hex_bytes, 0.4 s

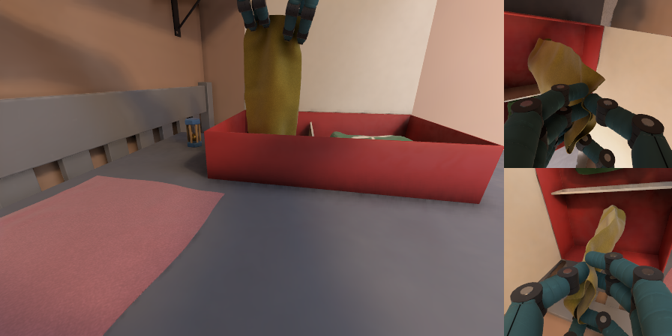R 74 -72 431, -14 89 43, -25 38 -89, 0, tips 0 -5 142, 12 5 144, -12 6 144. L 12 -96 448, 22 81 54, 9 -57 81, 0, tips 0 5 143, 12 -8 145, -12 -5 145. Base. Head 8 22. Camera 965, 0 37 93, 100 0 0

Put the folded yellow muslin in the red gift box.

7BF8E37F482382485EFFF80080080080080080080080080085F71B7A48CC805800FFF800800800800800800800800800800800800800800
